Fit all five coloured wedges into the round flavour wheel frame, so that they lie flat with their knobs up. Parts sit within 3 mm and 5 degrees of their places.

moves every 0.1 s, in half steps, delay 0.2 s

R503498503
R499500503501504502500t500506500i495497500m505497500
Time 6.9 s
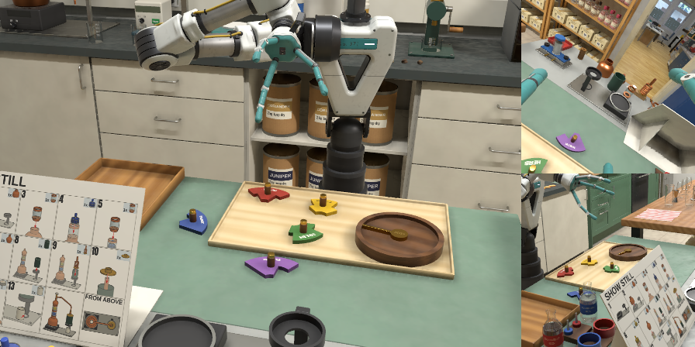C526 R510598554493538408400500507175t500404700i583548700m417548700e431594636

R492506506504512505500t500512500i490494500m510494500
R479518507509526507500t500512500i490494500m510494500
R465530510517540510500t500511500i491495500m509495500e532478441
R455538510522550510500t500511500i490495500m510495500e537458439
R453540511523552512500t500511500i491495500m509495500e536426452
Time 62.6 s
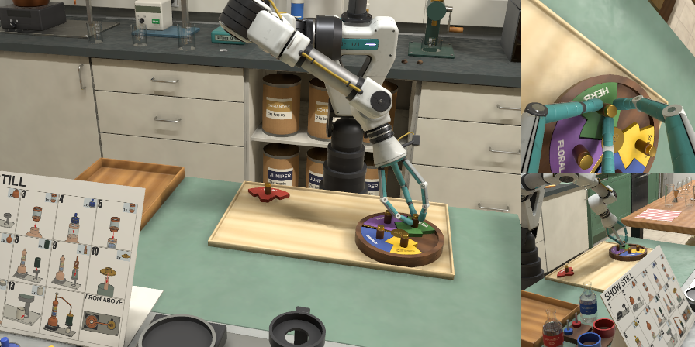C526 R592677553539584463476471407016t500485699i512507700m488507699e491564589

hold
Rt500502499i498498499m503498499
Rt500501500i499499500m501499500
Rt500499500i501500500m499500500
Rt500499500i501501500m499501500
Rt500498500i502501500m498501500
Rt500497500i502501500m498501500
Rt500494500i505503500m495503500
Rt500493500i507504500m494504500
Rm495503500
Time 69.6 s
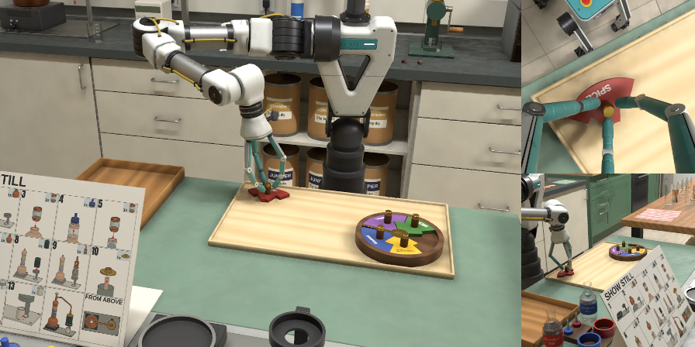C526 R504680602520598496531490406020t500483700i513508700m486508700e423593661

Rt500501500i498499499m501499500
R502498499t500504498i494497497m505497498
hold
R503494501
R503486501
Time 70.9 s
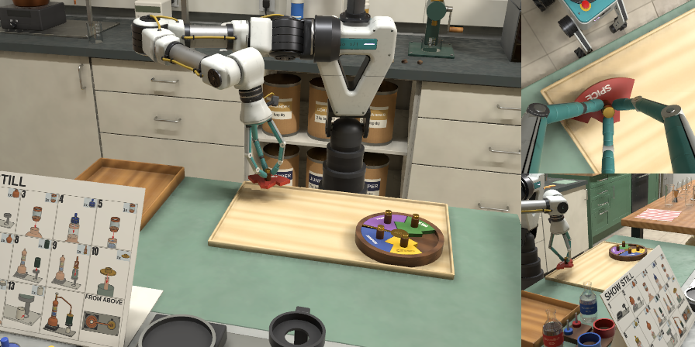C526 R504667602520598496531490406014t500486699i511507700m488507700e423592663

hold
hold
hold
hold
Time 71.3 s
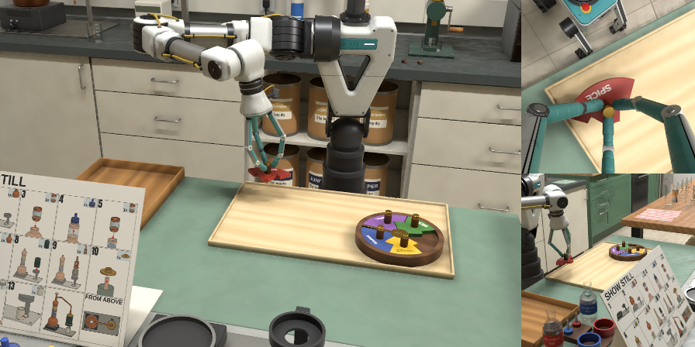C526 R504664602520598496531490406014t500486699i511507700m488507700e423591663

R510488498500504500500
R519478490500510500500
R541470474500524500500
R565466458502536499500
R583470445504548498500t500503499i496496498m505498498
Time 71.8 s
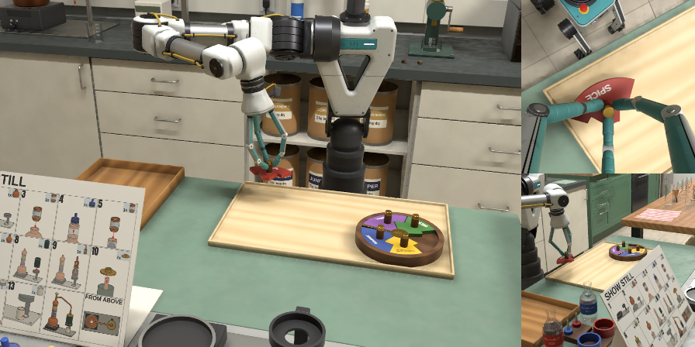C526 R507662600520598495527490404014t500486699i511507700m488507700e424589660

R595474438504554498500e544438384
R601478436504558498500
R603482435504558498500
R605484434503560497500
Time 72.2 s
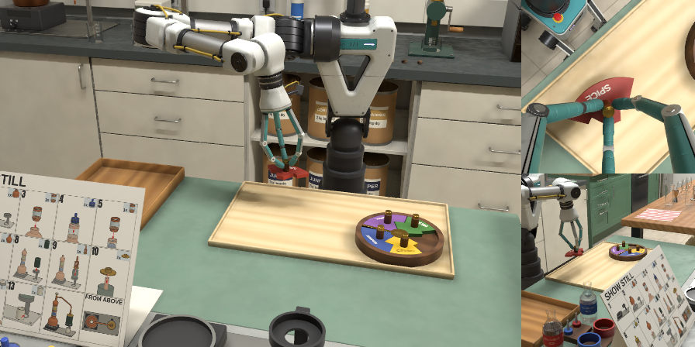C526 R522657589518598492496492400014t500486699i512506700m489507699e430579641

R605488434502560495500i494498498
R605490434502560495500e584452400
R604492432502560495500
R604494432500560496500
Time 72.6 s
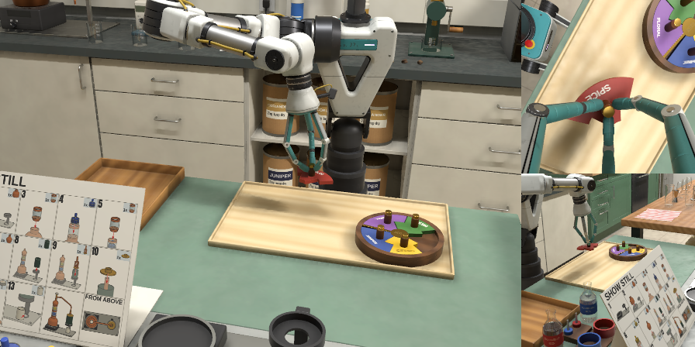C526 R535656579517598489468495405014t500486699i511506700m488507699e443571622

R604496432500560496500
R604496432500560496500
R605496434500560496500
R605498434500560496500e608476433
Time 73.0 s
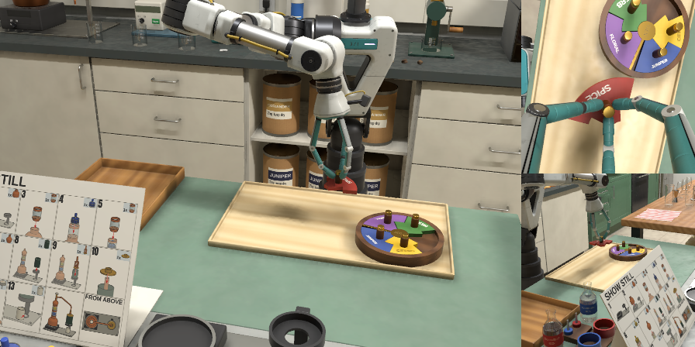C526 R551655568514598485440497420014t500486699i511506700m488507699e459565607

R605500434500560494500e611478440
R604502432500560494500
R604504432498558494500
R604504432498558494500
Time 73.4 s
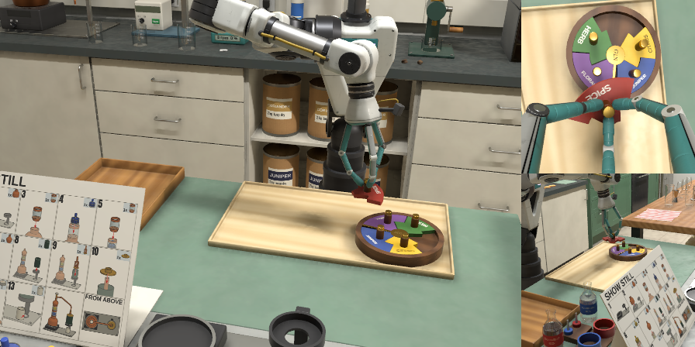C526 R567656557511598482417499444014t500486699i511506700m488507699e477561596

R605508434498558494500
R603514435498560494500m505496498
R599522437498556494500
R579542450496544495500
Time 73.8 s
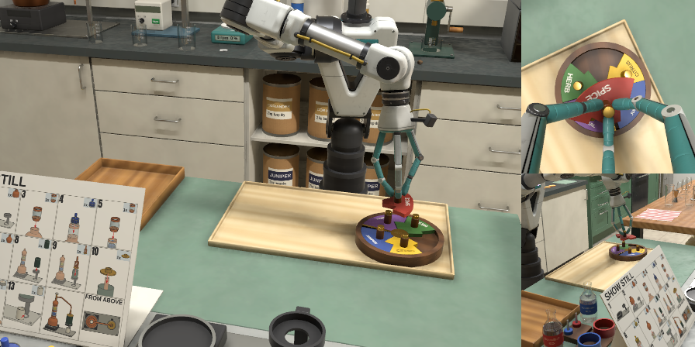C526 R582657546507597479404501473014t500486699i511506700m488507699e497561589

R553562467497530497500e569532479
R528566484
R513554495
R504534500i496497499m505497498
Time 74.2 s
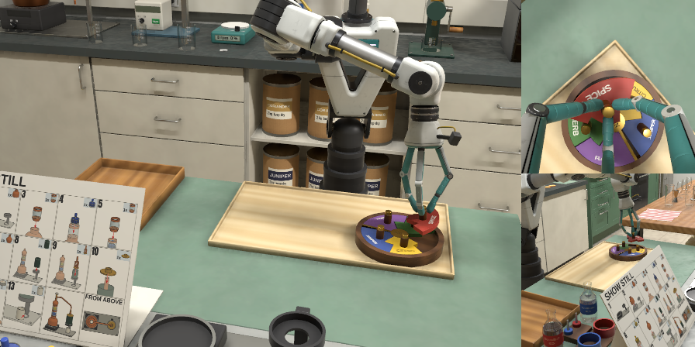C526 R592665539504597477400502493014t500486699i511506700m488507699e510565585

hold
hold
hold
hold
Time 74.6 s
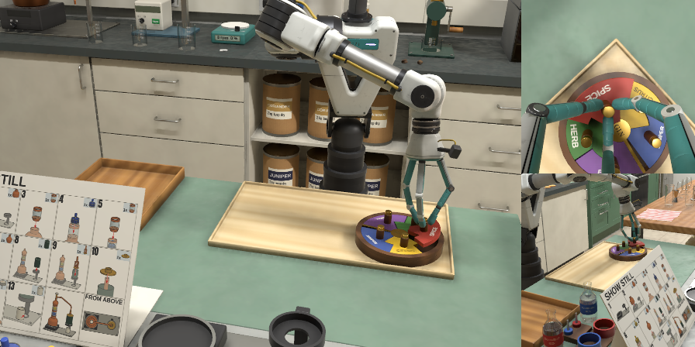C526 R593670538504597476400503494014t500486699i512506700m488507699e511567584

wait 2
R502506504495504498500
R500514506491506495500
R500518506
R500514504
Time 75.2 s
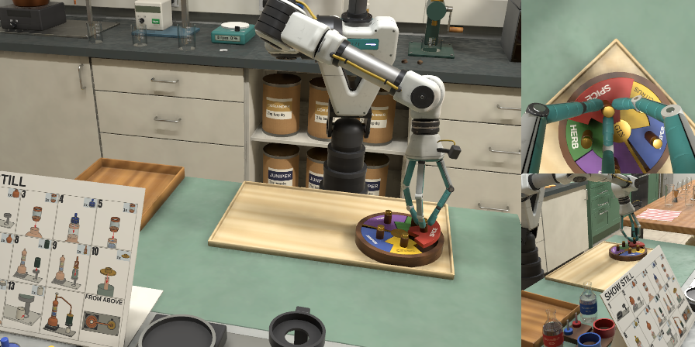C526 R593671538505597474400504495014t500486699i512506700m488507699e511567584

R499510503
R497506503502500504500
R501506502505500511500
R506510500509500516500
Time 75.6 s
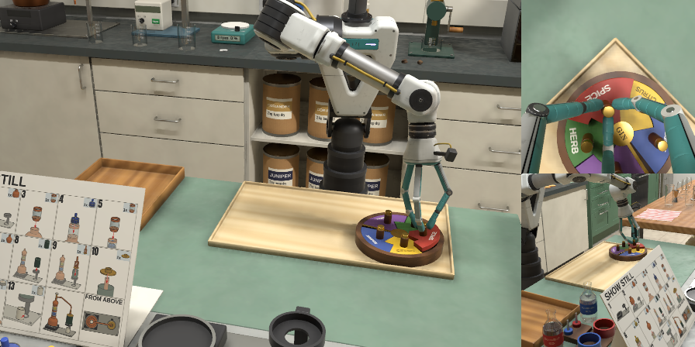C526 R592673539505596473400505496014t500486699i512506700m488507699e511568584

R514514496510500519500
R513514495511500521500
R512510497
hold
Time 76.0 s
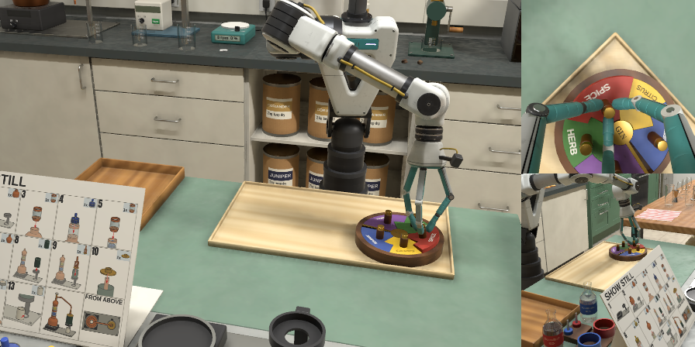C526 R593675538497597478400496496014t500486699i512506700m488507699e518570583

R504502500502500504500
hold
Rt500502500i494498498
hold
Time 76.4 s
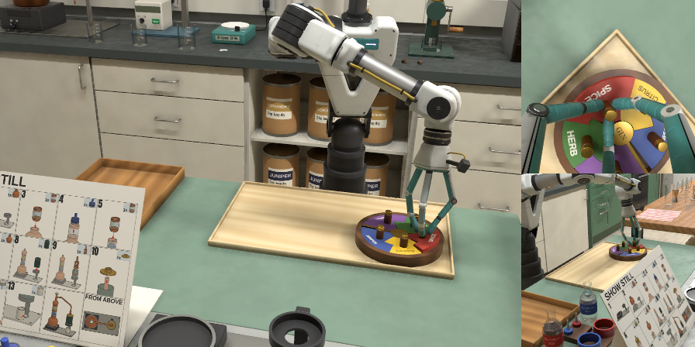C526 R593675538493598480400492496014t500486699i512506700m488508699e521571583

hold
R501498502
R502496504
R500496504
R500498504
R501500502i494499498
R503500501
hold
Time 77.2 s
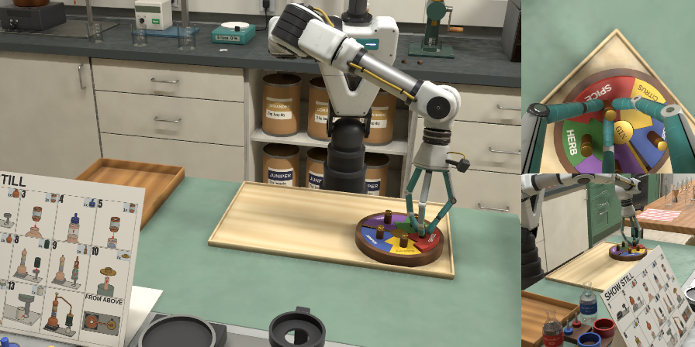C526 R593675538493598479400492496014t500486699i512506700m488508699e521571583

hold
R503500501
hold
hold
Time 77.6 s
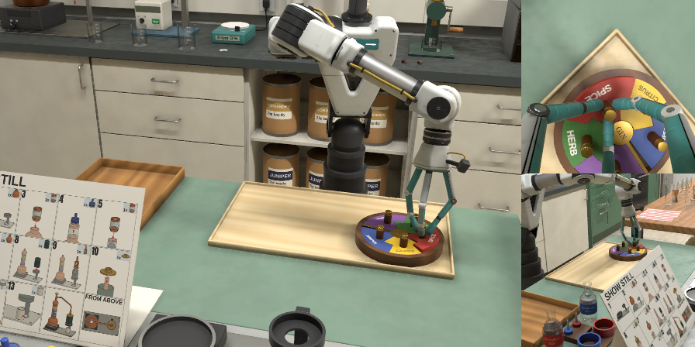C526 R593676538493598480400492496014t500486699i511506700m488508699e521571583

R503496501
R503490501
R503484501
R503478501503500501500
R503478501504500500500
R504480500507500501500
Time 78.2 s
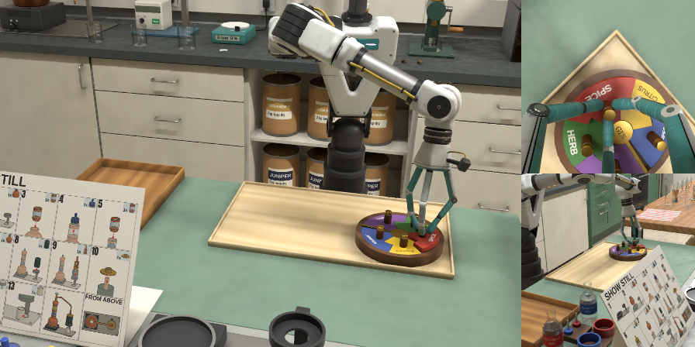C526 R593674538493598480400492496014t500486700i511506700m487507699e521570583

hold
hold
hold
hold
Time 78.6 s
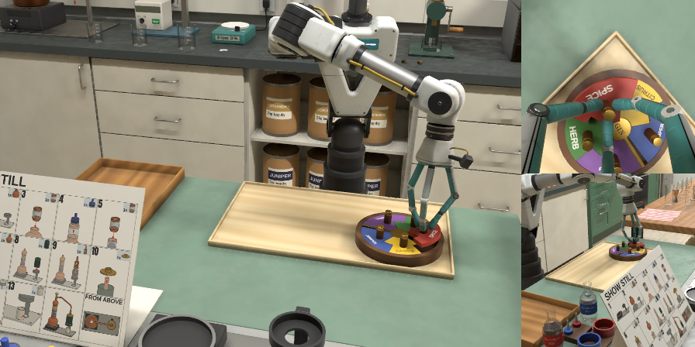C526 R593672538492598483400491496014t500486700i511506700m487507699e521570583

R498502501502494495500
R494506500504490490500
R493510499504490490500
R496510500
R499506503
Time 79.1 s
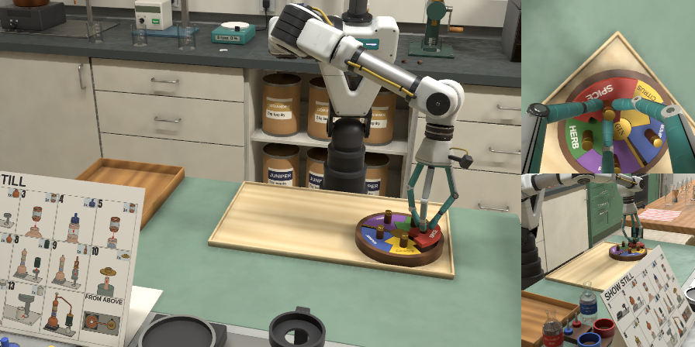C526 R593673538497599484400495492014t500486700i511506700m487507699e518572583

R500504504503498503500
R501506502506500508500
R506510500509500516500
R511514495510500519500
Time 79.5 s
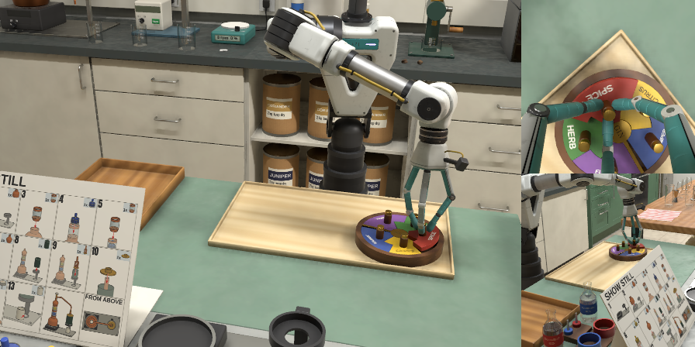C526 R592674538497599485401496490014t500486700i511506700m487507699e517573582

R513516495511500521500
R509512496509500516500t500504499i497499500m506498499
hold
hold
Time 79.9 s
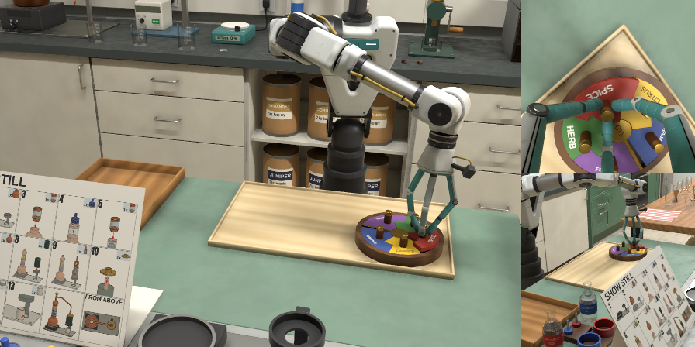C526 R593676538488599491401487490014t500485700i510507699m487506699e527577582

hold
hold
Rt500503499m504498499
Rt500501500i499499500m501499500
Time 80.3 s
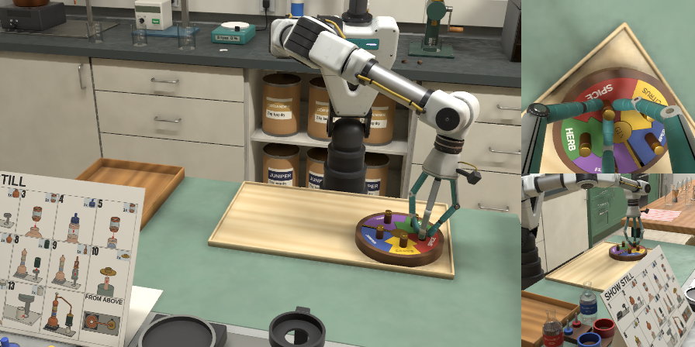C526 R593677538485599493402485490014t500486700i511507700m488507700e528577582

Rt500499500i501500500m499500500
Rt500498500i501501500m499501500
Rt500498500i502501500m498501500
Rt500498500i502501500m498501500
Rt500495500i506503500m495503500
Rt500492500i509505499m493504500
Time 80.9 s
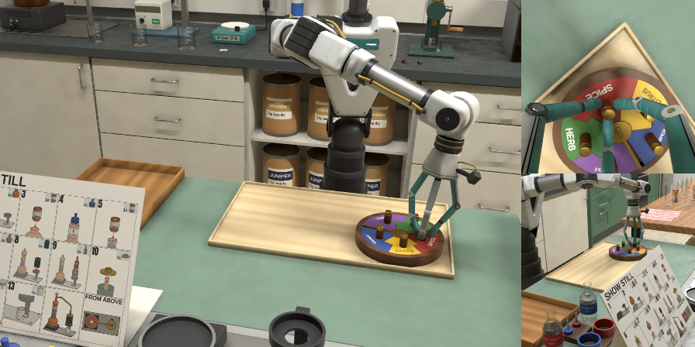C526 R593677538485599493402485490021t500483700i514509701m485508700e528577582

Rt500494500i507504499
Ri504502499
Ri501500500
hold
